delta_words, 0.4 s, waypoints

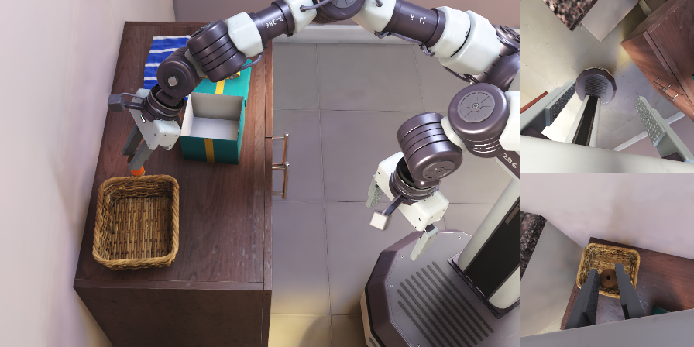R -241 937 627, -51 82 -27, -47 0 88, 26. L 233 868 455, 0 100 0, -54 0 84, 104. Camera 1975, 1 84 54, 100 -1 0

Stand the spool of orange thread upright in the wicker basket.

R down 64 close 3 L down 63
